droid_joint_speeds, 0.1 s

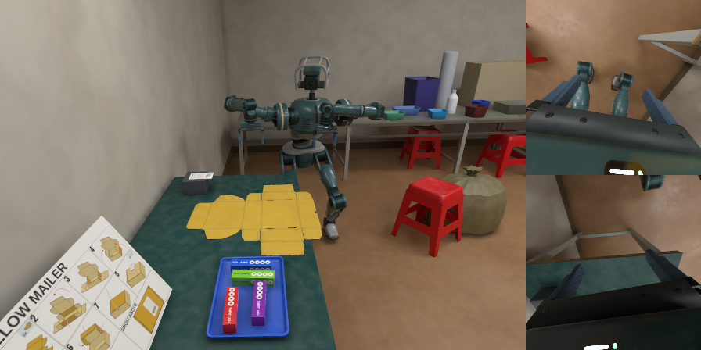R joints 0 109 13 107 112 -96 21, 355 -434 166, 0 0 -100, 0 100 0, 110. L joints 101 14 -83 106 -77 97 -87, 353 -13 120, 0 0 -100, 0 -100 0, 110. Torso joints 253. Base. Camera 1998 -575 672, -91 11 -39, 13 99 -4

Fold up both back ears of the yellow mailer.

[-0.02, 0.01, 0.00, -0.01, 0.00, 0.01, -0.01, 0.00, 0.00, 0.00, 0.00, -0.01, 0.00, 0.00, -0.01, 0.00, 0.000, 0.063, 0.139, -0.18]
